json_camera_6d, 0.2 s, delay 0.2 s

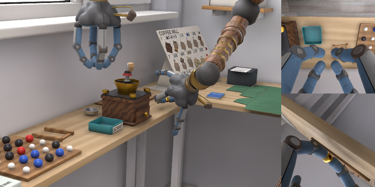R 98 29 1808, -45 33 83, -86 9 -50, 12, tips 0 -15 162, 128 0 171, -1 16 162, -116 0 176. L -128 -92 1381, -4 97 22, 32 22 -92, 25, tips 0 22 179, 22 0 179, 0 -22 179, -22 0 179. Camera 461, 4 -97 -23
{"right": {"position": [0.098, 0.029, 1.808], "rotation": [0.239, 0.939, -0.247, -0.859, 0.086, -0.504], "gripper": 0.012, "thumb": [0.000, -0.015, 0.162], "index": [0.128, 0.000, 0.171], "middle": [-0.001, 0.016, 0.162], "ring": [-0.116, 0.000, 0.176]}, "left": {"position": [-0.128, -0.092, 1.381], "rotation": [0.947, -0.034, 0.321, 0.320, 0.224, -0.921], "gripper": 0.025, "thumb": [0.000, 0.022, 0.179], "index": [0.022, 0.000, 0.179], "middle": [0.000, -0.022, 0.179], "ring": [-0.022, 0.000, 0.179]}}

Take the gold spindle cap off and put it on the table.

{"right": {"position": [0.098, 0.027, 1.808], "rotation": [0.074, 0.996, 0.041, -0.860, 0.085, -0.503], "gripper": 0.000, "thumb": [0.000, -0.011, 0.159], "index": [0.121, 0.000, 0.175], "middle": [-0.001, 0.009, 0.158], "ring": [-0.116, 0.000, 0.177]}, "left": {"position": [-0.128, -0.092, 1.381], "rotation": [0.947, -0.034, 0.321, 0.320, 0.224, -0.921], "gripper": 0.025, "thumb": [0.000, 0.022, 0.179], "index": [0.022, 0.000, 0.179], "middle": [0.000, -0.023, 0.179], "ring": [-0.023, 0.000, 0.179]}}
